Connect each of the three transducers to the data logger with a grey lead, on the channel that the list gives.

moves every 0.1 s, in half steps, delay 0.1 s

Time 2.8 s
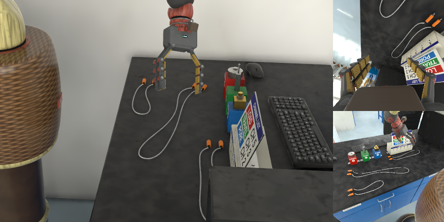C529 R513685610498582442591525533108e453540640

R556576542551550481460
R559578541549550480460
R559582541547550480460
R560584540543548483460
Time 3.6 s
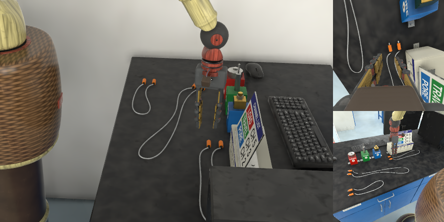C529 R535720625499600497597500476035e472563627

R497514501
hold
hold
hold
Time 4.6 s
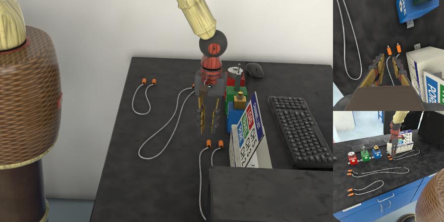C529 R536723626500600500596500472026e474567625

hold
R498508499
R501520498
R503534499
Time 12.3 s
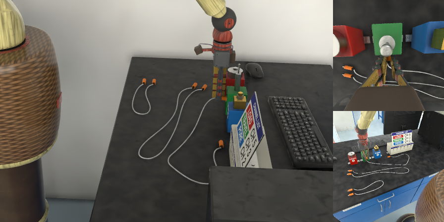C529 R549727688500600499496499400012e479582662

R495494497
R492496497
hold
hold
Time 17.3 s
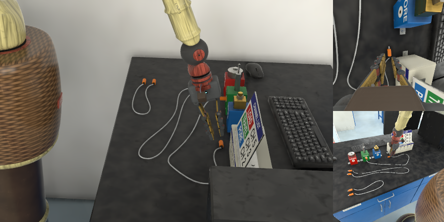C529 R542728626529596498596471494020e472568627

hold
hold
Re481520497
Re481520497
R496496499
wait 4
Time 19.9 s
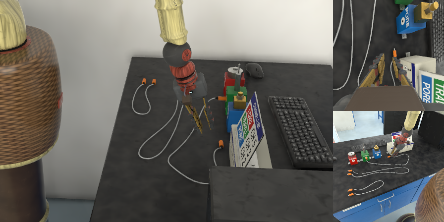C529 R530722628535591521594467487026e477557615

R359470536568502509500
R386482530539504509500
R383492533521506516500
R384498531497510522500
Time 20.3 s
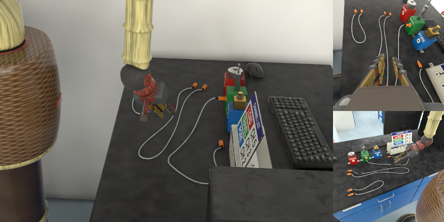C529 R500716636531571563595483473026e474561594

R386502528475510527500
R391506524457510532500
R397510521445510533500
R404512518440508532500
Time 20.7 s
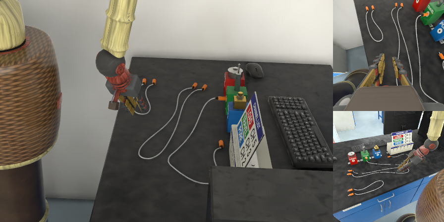C529 R477716641522583551594495466026e473555603

R412514516444506527500
R419518514448506523500
R423530511459504518500
R430542511470504513500
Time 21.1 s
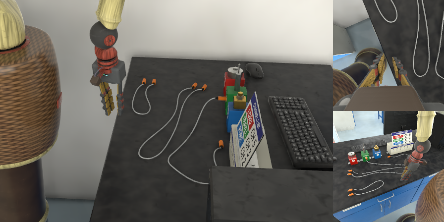C529 R459720645506599514592500462026e469548636

R453540505483502508500
R479530503
R494514498
hold
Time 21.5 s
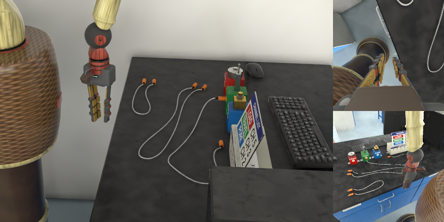C529 R450728647500600500592500461026e470556652

hold
hold
hold
Re453494484
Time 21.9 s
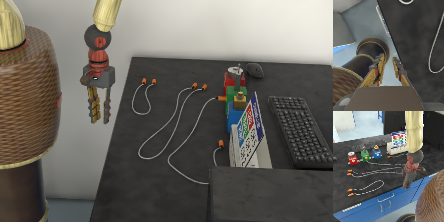C529 R449729647500600500592500461026e470557652

R501498498
R501498498
hold
hold
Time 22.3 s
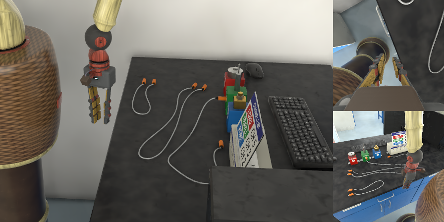C529 R450729647500600500592500461026e470557652

R509492497501500498500
R523486494504500498500
R548476489516498494500
R564470483529496488494
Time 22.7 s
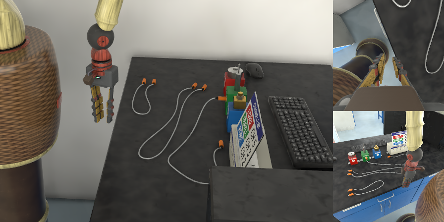C529 R453727646501600502592500461026e470556650

R575466480543494483500
R574466482550492478500
R579468485556492473500
R584470486560490468500
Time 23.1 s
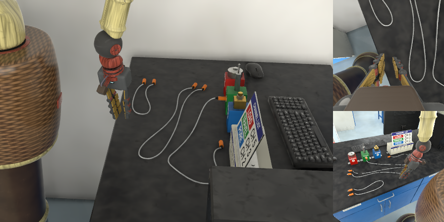C529 R469721643513594531594499465024e472551624

R593472482554488466500
R599474477544486467500
R608482475527486470500
R613490474509488475500
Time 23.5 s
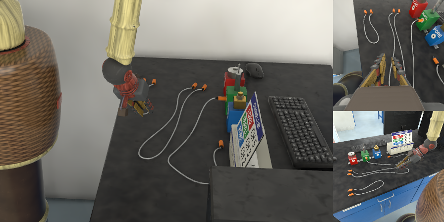C529 R489716639527573562595489471020e473559596

R615496475486490481500
R610500475466492487500
R602504476447494494500
R596508477435498497500
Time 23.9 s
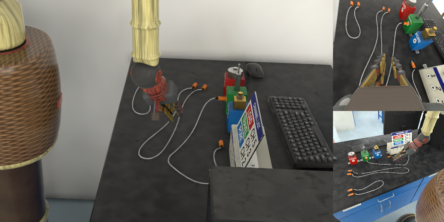C529 R512716633531578555595475481020e474560597

R594512478431500500500
R592518477430502501500
R585528480441502502500
R572536485457502503500
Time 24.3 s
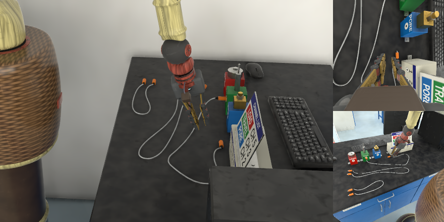C529 R532720628531594514595470496020e475555617

R553534489477502502500
R533526493490502501500
R512514496
hold
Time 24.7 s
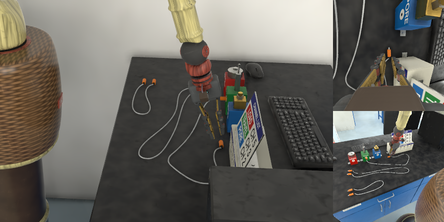C529 R543727626529596500596471499020e480563625

hold
hold
hold
hold
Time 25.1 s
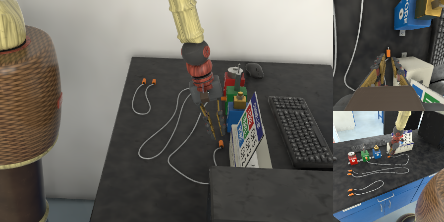C529 R543727626529596500596471499020e480564626

hold
hold
hold
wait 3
R500512500
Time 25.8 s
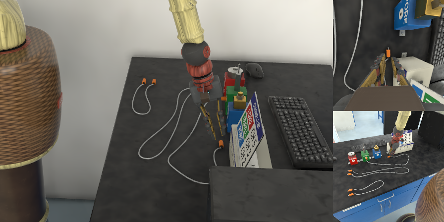C529 R543727626529596500596471499020e480564626

R508524498500502500500
R508532498
R506530499500502500500
R500524500
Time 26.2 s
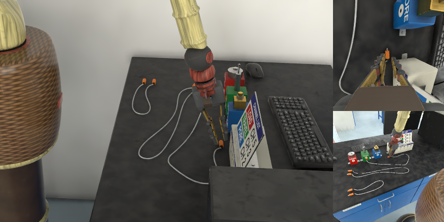C529 R546732626529596499596471498020e483568626

R496516499
R493510500
R492504497
R493500493498502503500e505512503
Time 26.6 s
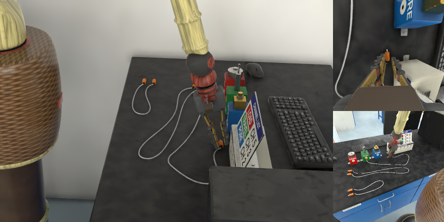C529 R546736626528596499596472498020e484572626

R491498496499502509500e504512501
R487502501502500518500e506518502
R484504506503500531500e510528499
R488502511503498538500e513536502
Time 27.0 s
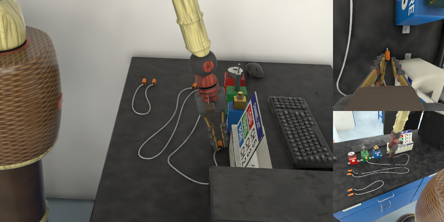C529 R546737625522597498597478497020e485573626

R492502509503498535500e514544500
R493502500501500524500e511540498
hold
R495496497501500503500
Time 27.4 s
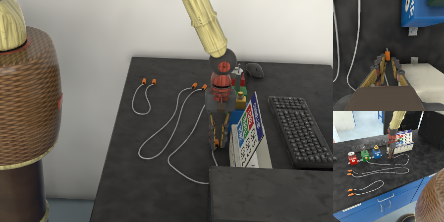C529 R544738627500600500600500497019e486578626

hold
R498496499500500500481
hold
hold
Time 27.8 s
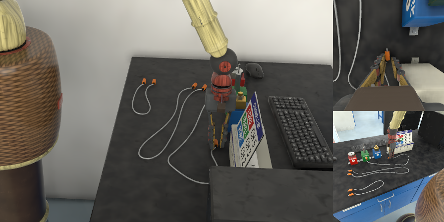C529 R544737626500600500600500497020e487579626

hold
hold
hold
hold
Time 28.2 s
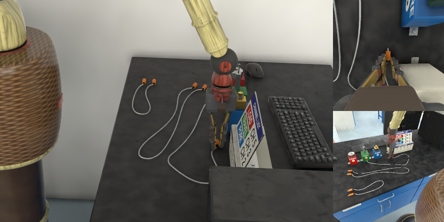C529 R544738627500600500600500497013e487579626

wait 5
R497496498
hold
hold
hold
R489486498
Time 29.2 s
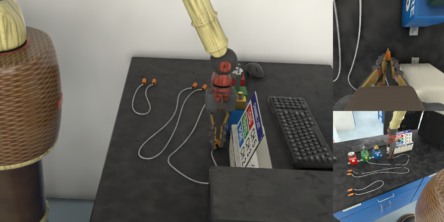C529 R544738626500600500600500497013e486579626

R481472497501502498500
R466450490501508498500
R452436482502520501500
R448434473501542503500
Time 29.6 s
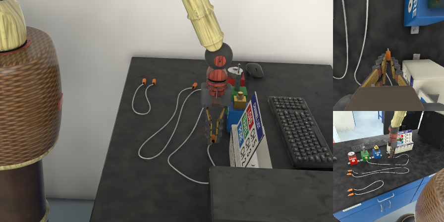C529 R539731625501600500600499494013e484572625

R450444462501564503500
R459460454501576503500
R468470450500578500500
R477480448499578502500
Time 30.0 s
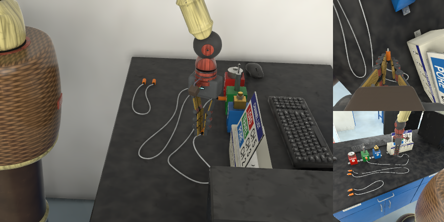C529 R530721618500600500587500451013e479560621

R482484447499578502500
R489490445500580500500
R495494442500580500500
R504500436500578500500
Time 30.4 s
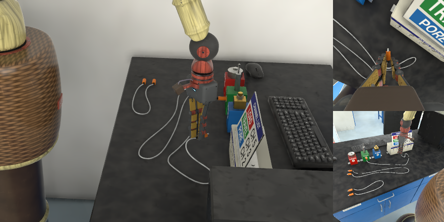C529 R528719607500600500547500412013e477556614

R512506431500574500500
R526522438500558500500
R536536452498540499500
R535536473498522499500
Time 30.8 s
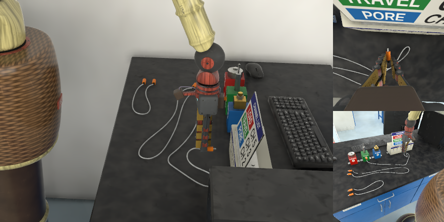C529 R532722594499600501502501400013e477560605

R524524489
R510508499
hold
hold
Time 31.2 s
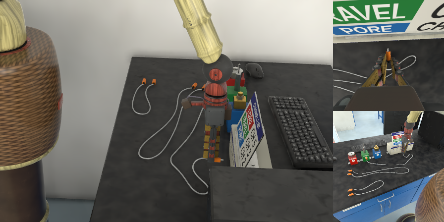C529 R536727591500600500495500400013e480568603

hold
hold
hold
R501498503
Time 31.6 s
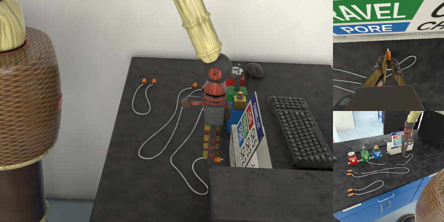C529 R536727591500600500495500400013e480568603

hold
hold
hold
R506496502
R513496502
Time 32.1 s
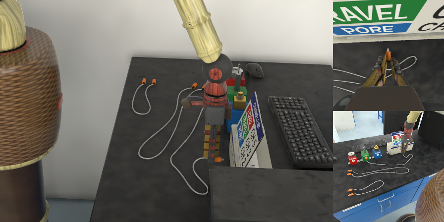C529 R536727592500600500495500400013e480568603

R519496500
R517496499
R514496500
R512496501
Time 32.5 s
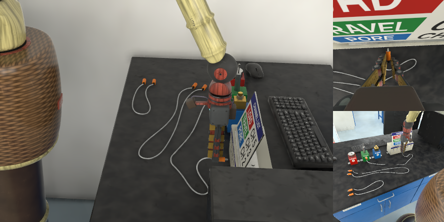C529 R540727592500600500495500400013e481570604

R510496499
R513496499
R513496499
R514494500
